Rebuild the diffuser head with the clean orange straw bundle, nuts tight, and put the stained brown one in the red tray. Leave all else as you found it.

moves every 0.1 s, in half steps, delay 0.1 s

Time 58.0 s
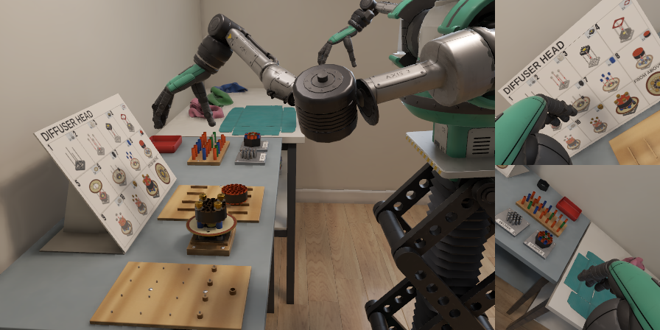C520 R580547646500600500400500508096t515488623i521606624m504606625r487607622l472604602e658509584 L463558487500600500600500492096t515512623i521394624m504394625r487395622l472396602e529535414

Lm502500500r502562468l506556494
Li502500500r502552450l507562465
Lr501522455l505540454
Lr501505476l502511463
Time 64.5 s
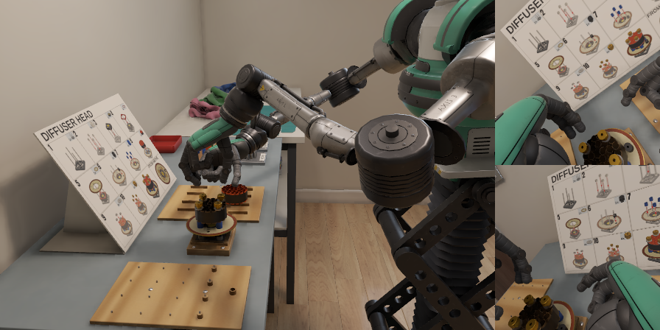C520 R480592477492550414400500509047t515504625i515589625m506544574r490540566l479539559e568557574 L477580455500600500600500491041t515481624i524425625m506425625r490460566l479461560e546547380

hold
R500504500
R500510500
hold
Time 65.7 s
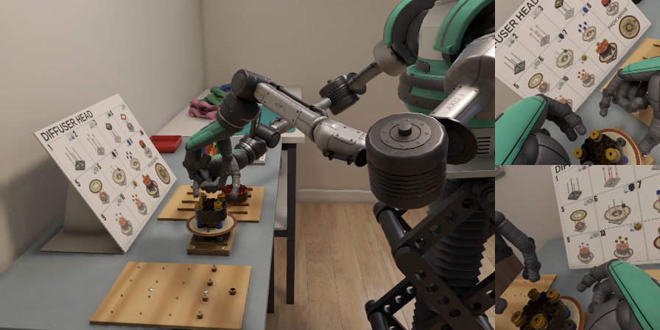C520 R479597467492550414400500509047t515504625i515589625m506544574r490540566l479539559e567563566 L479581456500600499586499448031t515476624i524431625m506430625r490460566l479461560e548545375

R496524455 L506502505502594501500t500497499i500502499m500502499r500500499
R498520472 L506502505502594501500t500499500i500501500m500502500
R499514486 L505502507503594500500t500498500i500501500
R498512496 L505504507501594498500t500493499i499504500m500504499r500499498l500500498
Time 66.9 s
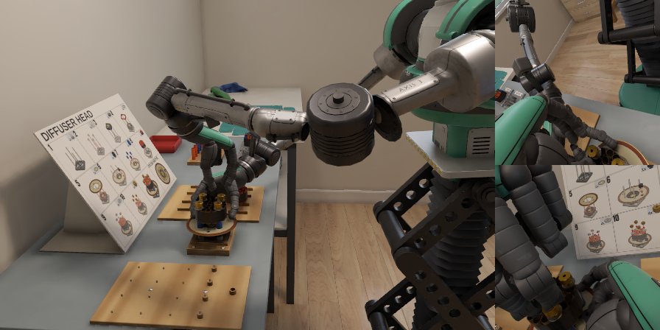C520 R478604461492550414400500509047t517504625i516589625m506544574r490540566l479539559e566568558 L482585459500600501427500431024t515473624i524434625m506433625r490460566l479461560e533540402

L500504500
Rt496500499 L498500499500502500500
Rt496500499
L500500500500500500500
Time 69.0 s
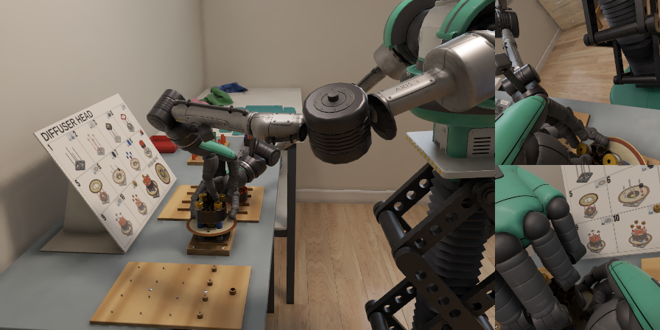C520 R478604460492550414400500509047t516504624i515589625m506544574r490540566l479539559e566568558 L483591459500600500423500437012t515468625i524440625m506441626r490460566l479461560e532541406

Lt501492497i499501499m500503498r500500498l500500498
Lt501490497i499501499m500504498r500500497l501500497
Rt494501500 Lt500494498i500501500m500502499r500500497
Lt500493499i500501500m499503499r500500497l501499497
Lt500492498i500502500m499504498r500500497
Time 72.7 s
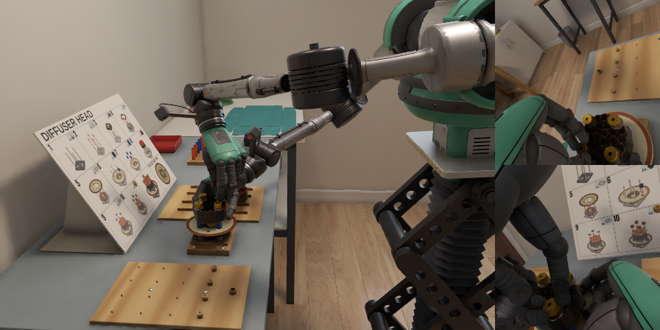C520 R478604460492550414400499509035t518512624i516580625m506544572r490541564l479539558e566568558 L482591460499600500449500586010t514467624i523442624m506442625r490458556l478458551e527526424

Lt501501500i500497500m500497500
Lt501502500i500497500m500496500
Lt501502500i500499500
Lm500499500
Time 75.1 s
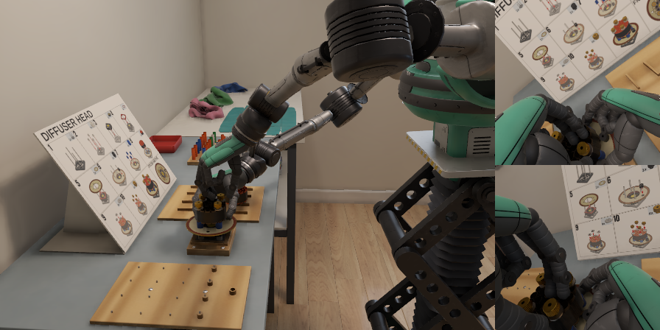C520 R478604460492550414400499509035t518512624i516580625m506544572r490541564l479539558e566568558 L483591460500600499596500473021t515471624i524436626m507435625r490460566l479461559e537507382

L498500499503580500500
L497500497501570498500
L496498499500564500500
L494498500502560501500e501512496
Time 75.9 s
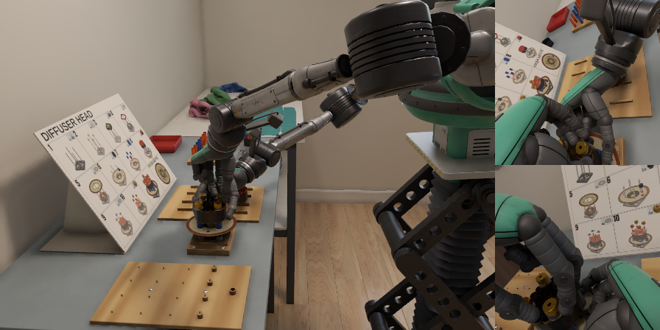C520 R478604460492550414400499509035t518512624i516580625m506544572r490541564l479539558e566568558 L482590459500600500533500406021t515471624i524436626m507435625r490460566l479461559e540516376

L501504498500592500500
L500500500500604500500
L499500502500612500500t500497500i500504500m500504500
L500500503500616500500t500495500i500506500m500505500e453512612
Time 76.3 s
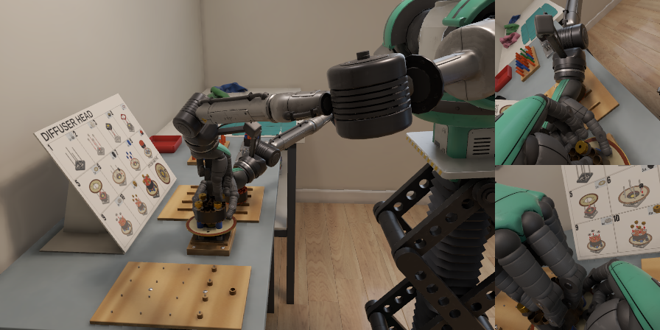C520 R478604460492550414400499509035t518512624i516580625m506544572r490541564l479539558e566568558 L483591459500600500463500407020t515471624i524436626m507436625r490460566l479461559e534527388

L500498503500608500500i500506500m500505500
L499498502499568502500t500496500m500504500
Lt500497499i499502499m499502499
L498500499497504500500t500492497i499504498m499503498r500500498l500500498
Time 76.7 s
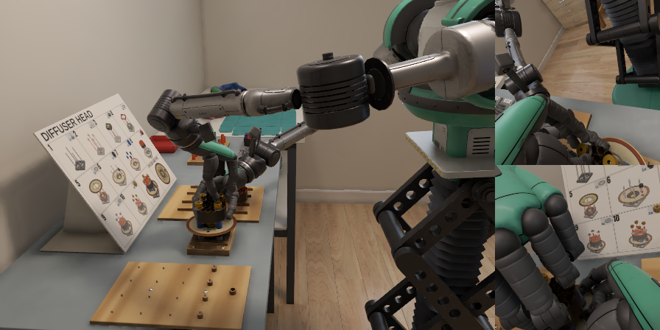C520 R478604460492549413400499509035t518512624i516579625m506544572r490541564l479539558e566568558 L483591460500600501423500436011t515467625i524442626m507441626r490460566l479461559e529528403

Lt501487496i499506498m499505497r500500497l501500497
Li499505498m500506497
Lt501490497i499504499m500505498r500500497l501499497
Lt500493498i499502499m500504499r500500497
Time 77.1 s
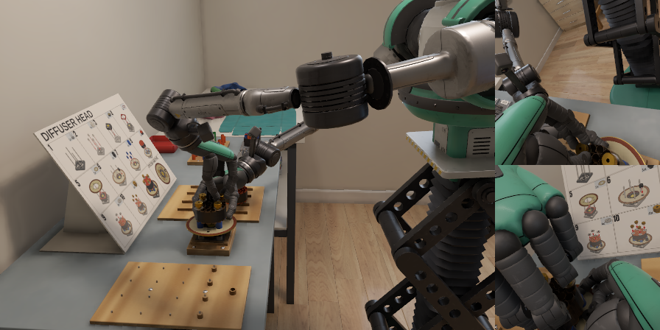C520 R478604460492550414400499509035t518512624i516579625m506544572r490541564l479539558e566568558 L483591459500600500423500437007t516465624i523444625m506441624r490460563l479461557e529528403

L500500500500472500500l500500498
L500500500499426502500r500500497l500500498e523494417
L498500499502394501500l500500498
L498498499502386501500
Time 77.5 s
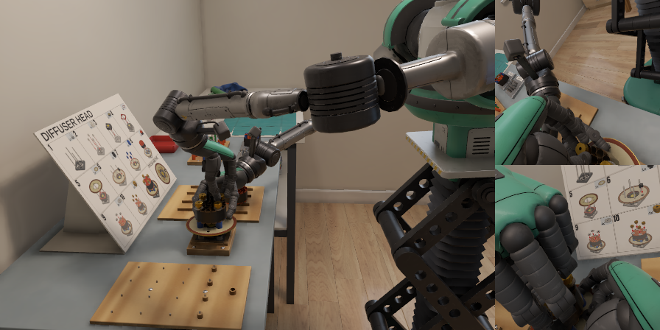C520 R478604460492549413400499509035t518512624i516580625m506544572r490541564l479539558e566568558 L483591460500600499456499410008t515465624i523443625m506441625r491460560l479460554e533527390

L498498499503390500500t500491497i499504499m500505498r500499497l500499498e544476411
L497500500502400501500t500490497i499505498
L498500499502408501500t500489496i499506498m500506497e525450455
L498500499502420501500r499499499l500499499
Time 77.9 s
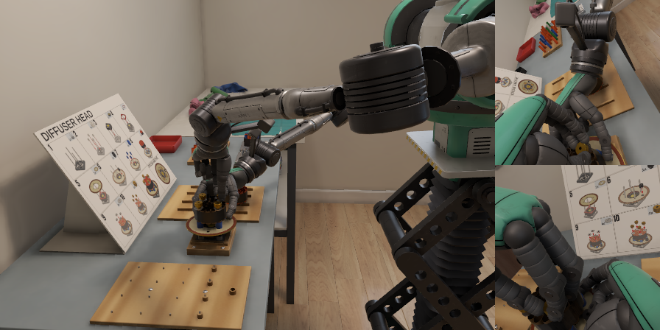C520 R478604460492550414400499509035t518512624i516580625m506544572r490541564l479539558e566568558 L483591460500600499527499404007t515465624i523444625m506441625r491459557l479459552e540521376

L498498499500428500500
L498500499501432498500t500490497m500507497r499499499e501462498
L498500499501432498500
L498500499500428500500t500492498i499505499m500506498r500498499
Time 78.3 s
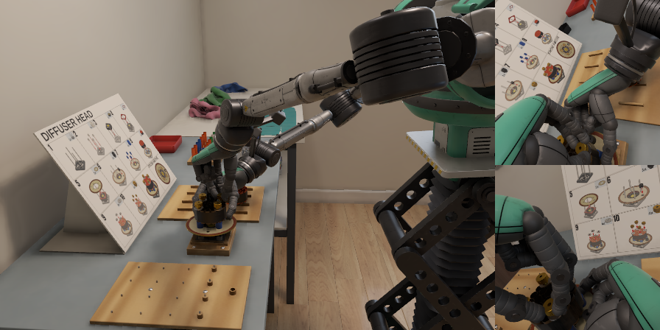C520 R478604460492549413400499509035t518512624i516580625m506544572r490541564l479539558e566568558 L483591460500600500570500428007t515465624i523444625m507441625r490458556l478459551e541513375

L497500500500424500500t501490497i499505498m499507497
L497500500500414500500i499506498e482512524
L497500500500398500500
L497500500497386500500e460514566
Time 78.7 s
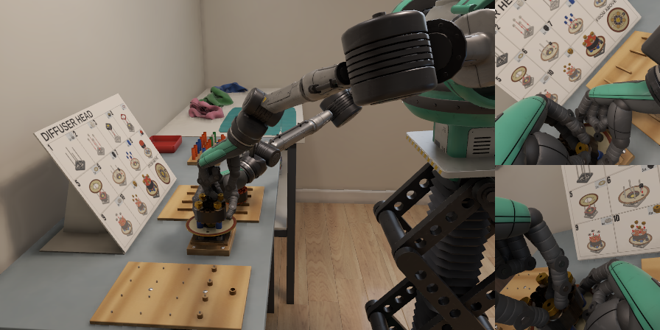C520 R478604460492549414400499509035t518512624i516580625m506544572r490541564l479539558e566568558 L483591460500600501598500482007t515465624i524444625m506441625r490457556l478458551e538516380

L497500500498384499500
L498500499500384500500e460516594
L498500499499382502500
L498500499497382500500
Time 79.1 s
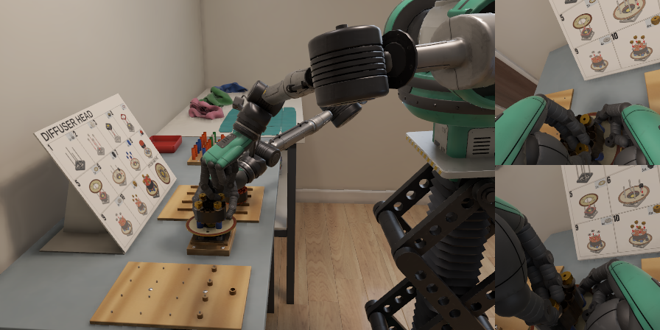C520 R478604460492550414400499509035t518512624i516579625m506544572r490541564l479539558e566568558 L482591460500600501586500552007t515465624i524445625m506442625r490457556l478458551e531518392

L501500498498384499500e483534588
L501500498498386499500e489514585
L501500498498386499500e492494584
L501500498500384500500
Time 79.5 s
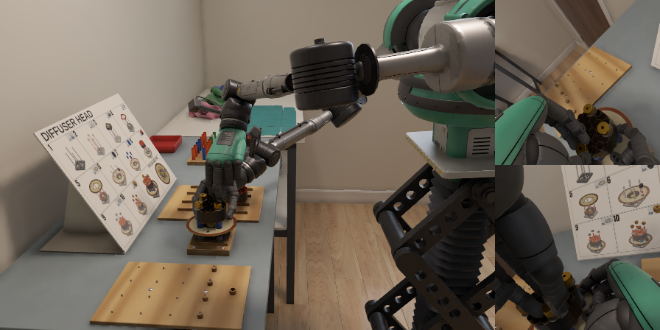C520 R478604460492549414400499509035t518511624i516579625m506544572r490541564l479539558e566568558 L482591460500600500519500598007t515465624i524444625m506442625r490457556l478458551e527524411

L501500498500384500500e503514565
L501500498500410500500t500494498i499502499m500503499
Lt499500500i500500501m500499500
L500500500500516500500t500501500i500499500e497484497
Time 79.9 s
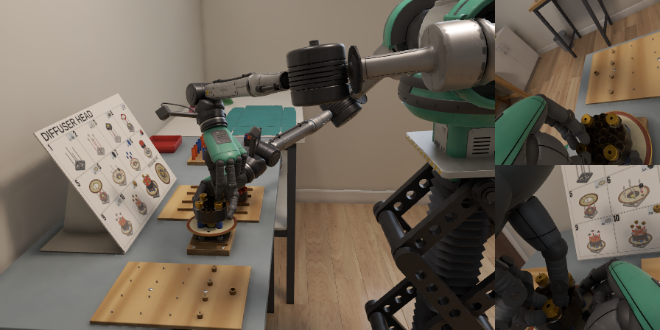C520 R478604460492549413400499509035t518511624i516578625m506544572r490541564l479539558e566568558 L483591460500600500451500587008t515466624i524443625m506441625r490457556l478458551e527526425

L500500500500568500500t500502500i500499500m500498500
L498500499500600500500t500502500i500498499m500498500e496460449
L498500499500614500500t500503500i500498500m500497500
L498500499500616500500t500503500i500497499m500497500e501456433
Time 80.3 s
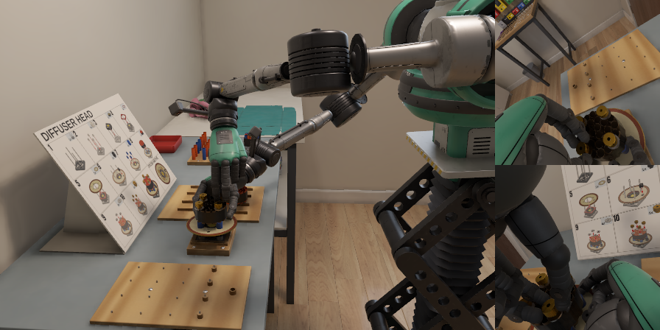C520 R478604460492549413400499509035t518511624i516579625m506544572r490541564l479539558e566568558 L483591460500600500509500600013t515468624i524441625m506439625r490457556l478458551e526519416

L498500499501616498500t500502500i500495500r500501502l500501501
L498500499501616498500m500498500r500504504l501503503
L498500499500614500500t500501500r500501505l501502505
L500498500500614500500i500498500r500503505
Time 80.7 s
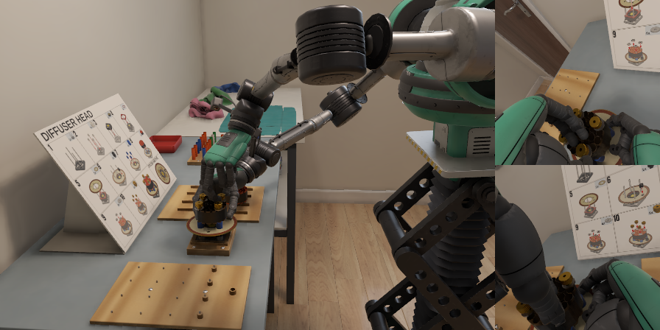C520 R478604460492549413400499509035t518511624i516579625m506544572r490541564l479539558e566567558 L482591460500600500573500568019t515470624i524437625m506436625r490459558l478461553e528513405

L500498500500616500500m500499500r500500506e533480408
L500500497502616501500l500499503
L500500497503614500500l500500503e541482420
L498498499503604500500r500500502l500500502
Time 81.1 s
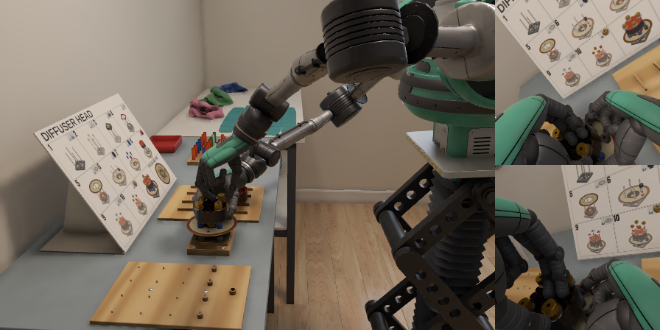C520 R478604460492549413400499509035t518511624i516579625m506544572r490541564l479539558e566568558 L483591460500600499600500492021t515471624i524435625m506435625r490460565l479460557e534509386

L496498499503588500500l500500502
L496500499501576498500l500500501
L494500498500568500500
L494498498502562501500
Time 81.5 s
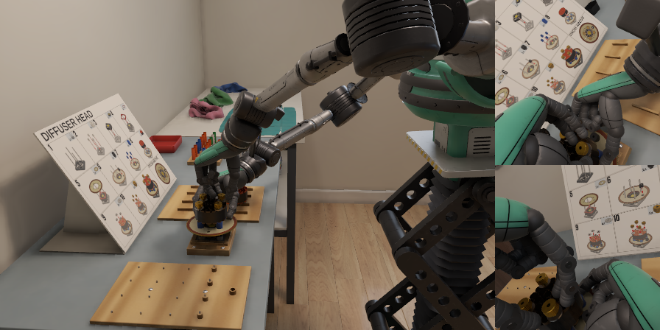C520 R478604460492550414400499509035t518511624i516579625m506544572r490541564l479539558e566567558 L483591460500600499572499431021t515471624i524435625m506435625r490460566l478461559e540505378

L496498499502556501500e502528491
L496500502502556501500e504562483
L498502499500560500500e502576488
L500504500498572499500e496588505
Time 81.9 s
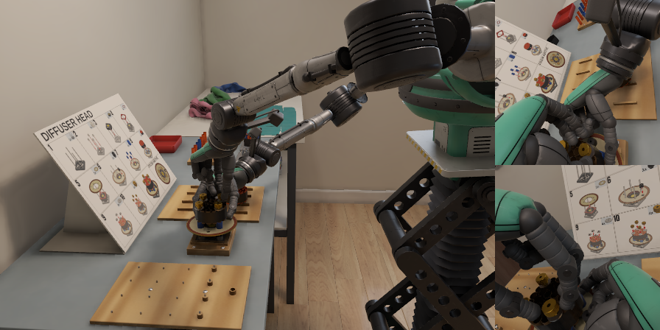C520 R478604460492549413400499509035t518511624i516579625m506544572r490541564l479539558e566568558 L483591460500600500539500408021t515471624i524435625m506435625r490460566l478461559e540515376

L497496500500586500500
L500502500500598500500
L499500502502608501500i500499500
L500500503500614500500t500496500i500503500m500504500
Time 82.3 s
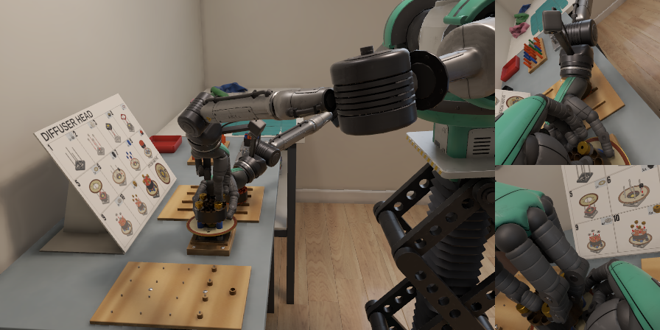C520 R478604460492550414400499509035t518511624i516579625m506544572r490541564l479539558e566568558 L483591459500600500483500402021t515471624i524435625m506435625r490460566l478461559e537524381

L500500503500616500500
L499498502500590500500m500504500
L500500500498544499500t500497500i500503500m500504500
L498500499497512500500t500501500i500503500
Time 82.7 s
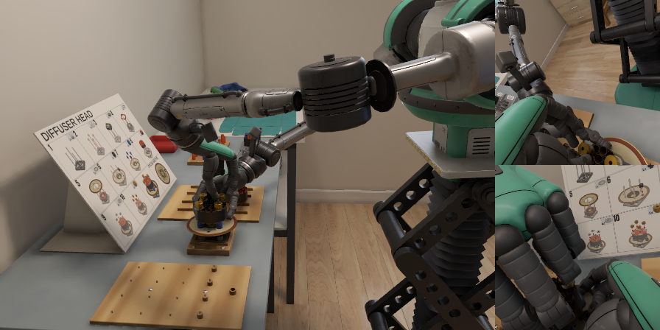C520 R478604460492549413400499509035t518511624i516579625m506544572r490541564l479539558e566568558 L483590460500600502424501435015t515468624i524438625m506439625r490460566l478461559e530529401

Li500503500
Lt500498499i499499500m501500500
L498500499499498502500t500492498i499501499m500502499r500500499l501500499
L498500499499466502500t499500500i500499500m500500501l501500500e505492463
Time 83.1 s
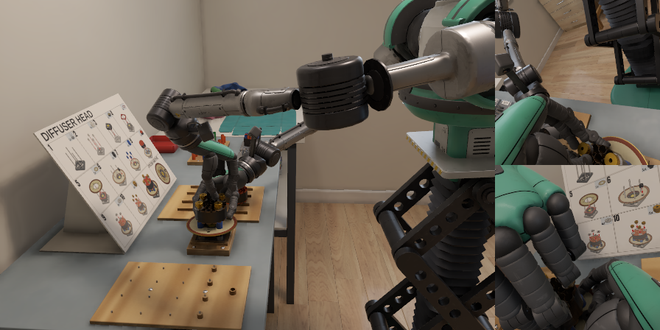C520 R478604460492550414400499509035t518511624i516579625m506544572r490541564l479539558e566568558 L483591460500600501423501437012t515468624i524440625m506441625r490460566l478461559e529528404

L498500499499422502500t500499500m499500500
L500500497500394500500t501496499i500501500m500502499
L500500497503386500500t501490497i499504499m500504498r500500497l500500497e545486394
L500500497503392500500t501488496i499506498m500506497
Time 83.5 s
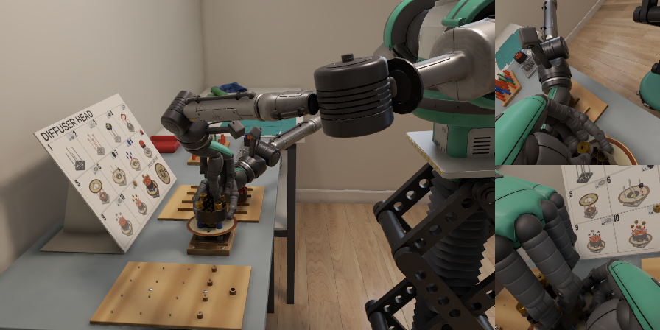C520 R478604460492550414400499509035t518511624i516579625m506544572r490541564l479539558e566568558 L482591459500600499468499405010t515466624i524440625m506442625r490460565l479461559e533527390

L498498499502400501500r500500497e534460435
L500498500502410501500t502490497i499506498r500500497l501499498
L500498500502420501500l501499498
L500498500501430498500r500500497l501499498e507458488
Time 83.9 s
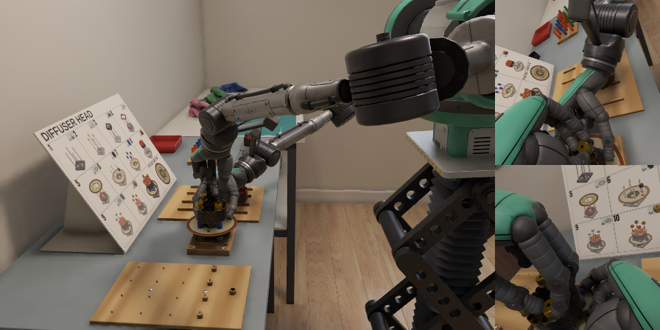C520 R478604460492550414400499509035t518511624i516579625m506544572r490541564l479539558e566568558 L483591459500600499535499406007t514464623i524441625m506444624r490460561l479460555e541520376

L500498500501434498500r500500497l500500498e500456500
L500498500500432500500
L500500500500426500500r500499498l500500498
L499500502500422500500
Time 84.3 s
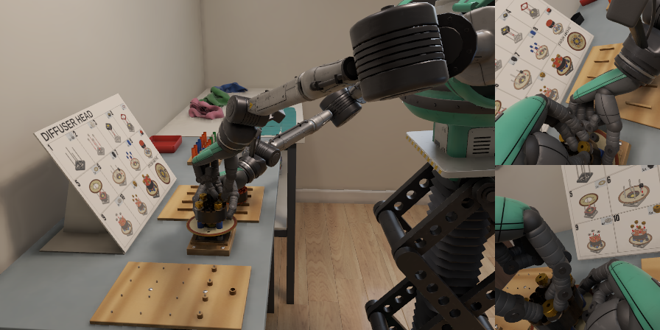C520 R478604460492550414400499509035t518511624i516579625m506544572r490541564l479539558e566567558 L483591459500600500579500439007t514464623i524441625m506444624r490460558l479460553e541513375

L499498502500412500500e481514526
L497498500500396500500m500504499r499499499l500499499
L496500502500386500500e459514570
L496498502497382500500
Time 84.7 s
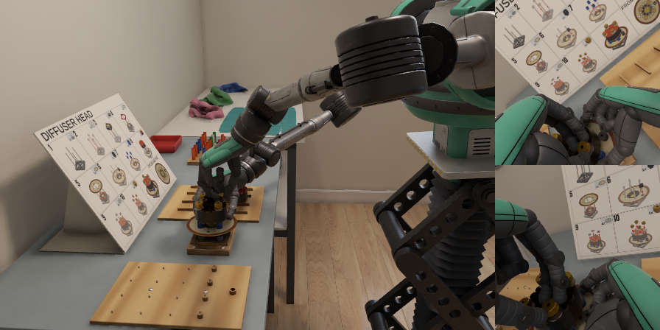C520 R478604460492550414400499509035t518512624i516579625m506544572r490541564l479539558e566568558 L483591459500600501600500504007t514465623i524441624m506444624r490459557l478459551e536516383

L497500500497382500500t503489497r500499499
L499500502498382499500e466526597
L499500502498382499500
L499500502498382499500
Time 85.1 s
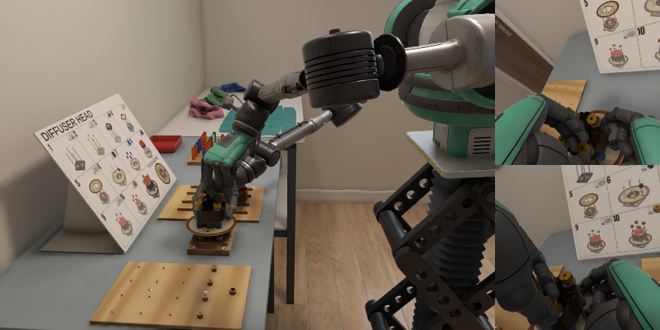C520 R478604460492550414400500509034t518512624i516580625m506544572r490541564l479539558e566568558 L483590460499600501565500576007t514465624i524442624m506444624r490458556l478459551e529521401

L500502500497382497500e488516592
L501502498500382497500e491494589
L498498499498382499500e498498577
L500500497500382497500t503488496i499504499r500499499e501512567
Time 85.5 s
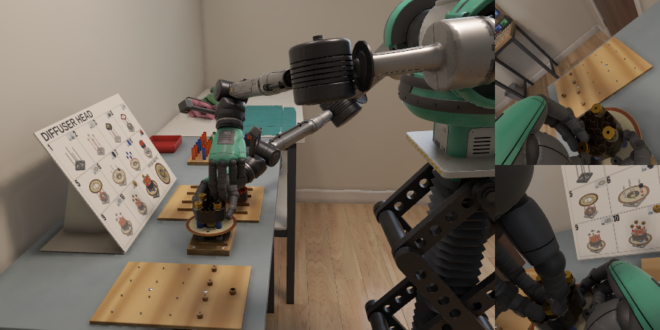C520 R478604460492549413400499509034t518512624i516580625m506544572r490541564l479539558e566568558 L483590460498600500487500599007t514465624i524442624m506444624r490458556l478459551e527523418

L501502496501414496500t501494498i499502499m500502499
L500500497t500501500i500499500m500500499r500501500
L500500497501520498500m500499500r500501500e498484493
L501500498500568500500t501501500i500498500m500498500
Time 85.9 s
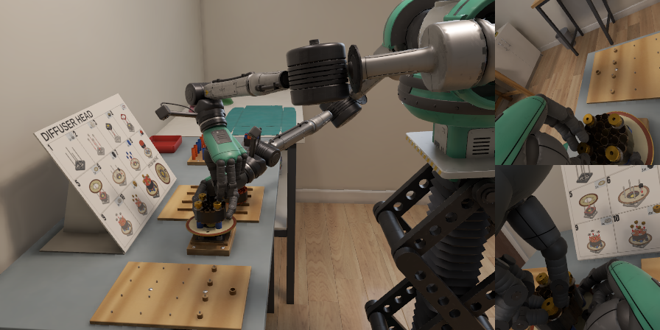C520 R478604460492549414400499509035t518512624i516580625m506544572r490541564l479539558e566568558 L483591460499600500453500588009t514467624i524441624m506444624r490458556l478459551e527525424

L500500497498598499500t501502500i500498500m500498500e496460455
L500502500500612497500t501503500i500496500m500497500
L500500500500614497500i500499500m500497500
L501500498500616497500
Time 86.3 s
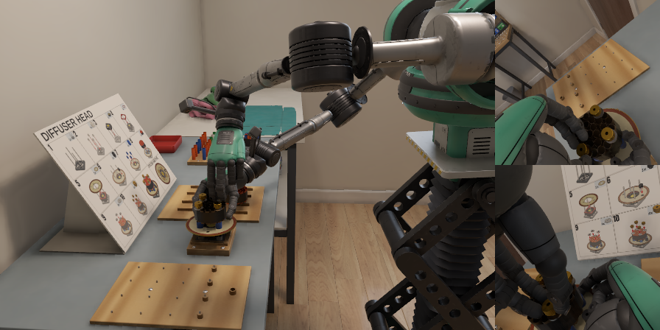C520 R478604460492549414400499509035t518512624i516579625m506544572r490541564l479539558e566568558 L482591460499600500531500595016t515470624i524438624m506440625r490458556l478459551e527516412

L501500498498616499500i500499500m500496500r500501502l500500503
L501500498500614500500i500498501r500501506l500501503
L502500501500614500500m500497501r500501505l501502506e527474413
L500500500501616498500i500498501
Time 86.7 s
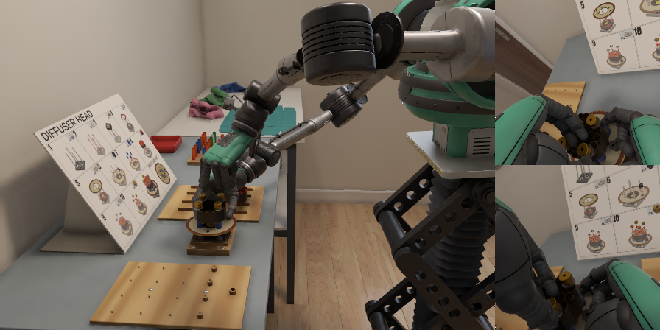C520 R478604460492550414400499509035t518512624i516580625m506544572r490541564l479539558e566568558 L482591459500600500591500541019t515470624i524436625m506436625r490460561l478460555e531511395

L500500500501616498500t500501500r500500502l500500503e539482413
L500500497501614498500r500500502l500500502
L500498500502604501500r500500502l500500502e534482445
L498498499503586500500r500500502
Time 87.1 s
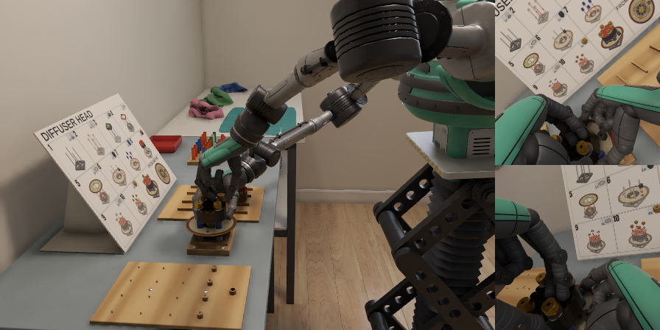C520 R478604460492550414400499509035t518512624i516580625m506544572r490541564l479539558e566568558 L483591459500600499596499471021t515471624i524435625m506435625r490460563l479460558e537508382

L498498499503574500500r500500502
L496500499501566498500r500500502
L493498499502560501500
L494500500502556501500e503536487
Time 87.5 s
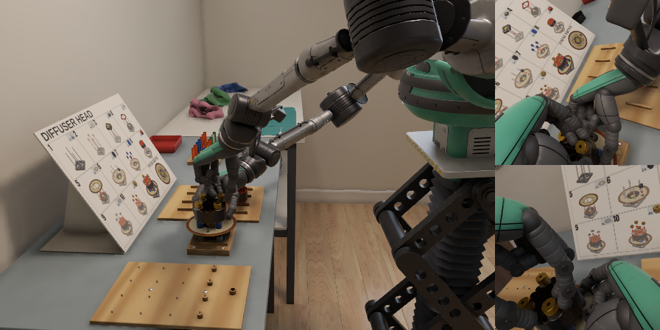C520 R478604460492550414400499509035t518512624i516580625m506544572r490541564l479539558e566568558 L483590459500600500564500423021t515471624i524435625m506435625r490460566l479460559e540504378

Rt498501500 L497500500500556500500e504566483
L500502500498562499500e501578490
L499498502500576500500e496582507
Ri499499500 L501504498500588500500
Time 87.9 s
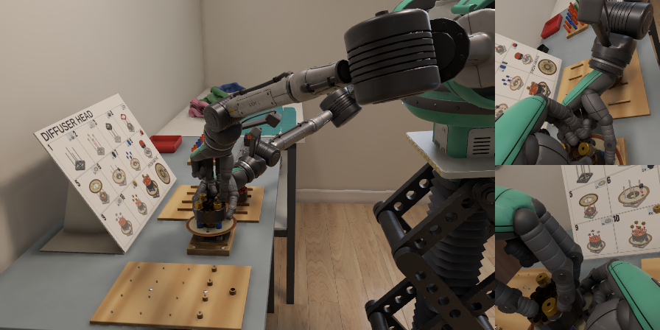C520 R478604460491550414400499509035t518512625i516579625m506544572r490541564l479539558e566568558 L483590459500600499532499405021t515471624i524435625m506435625r490460566l479460559e540514376

Rt497501500 L498498499502598501500
L500502503500608500500i500501500m500501500
L500500503500616500500t500496500i500505500m500505500
L499500502500616500500
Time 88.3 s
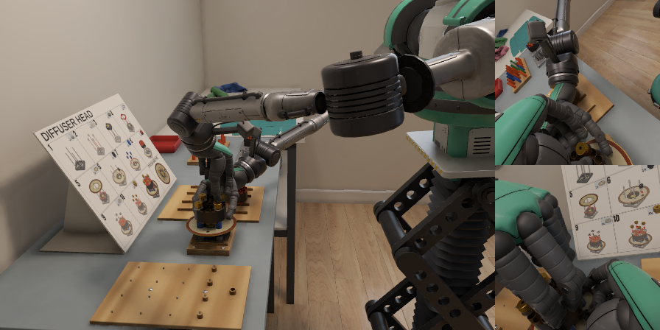C520 R478604460492550414400499509035t518512625i516580625m506544572r490541564l479539558e566568558 L483591459500600500461500408020t515471624i524436625m506436625r490460566l479460559e535526386

L499498502500584500500i500505500m500505500
L500498500497540500500t500497501i500503500
Lt500499500i500501500
Lt501494498i499502499m500502498r500500499l500500499
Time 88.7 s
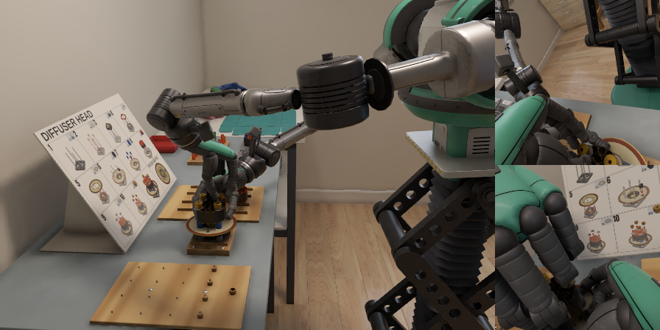C520 R478604460492550414400499509035t518512625i516579625m506544572r490541564l479539558e566568558 L483590459500600500423500437012t515468625i524442625m506441626r490460566l479460559e529528403

Lt501491497i499503499m500504498r500500497l500500497
L499500502500498500500t501495498i500502499m500503498l501500497
L499500502500466500500t500495499i500503499m500504499r500500497e508494462
L500502500500422500500t500494498r500500497l501499498
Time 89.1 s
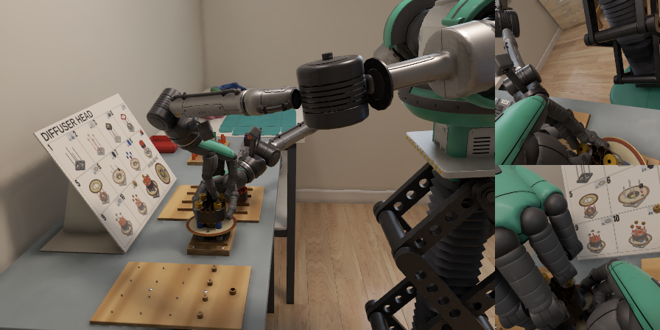C520 R478604460492549413400499509035t518512625i516579625m506544572r490541564l479539558e566568558 L483590460500600500428500430009t515467624i523443625m506442625r490460563l479460556e530528401

L500502497500394500500t500491498i499503499m500504499l500500498
L500500497502386501500t501490497i499504499r500500497l500500498e545484394
L498500499502390501500t502489497m499506498r500500497l500500498
L498500499502400501500t502488496i499506498m499507497l500499498e533460436
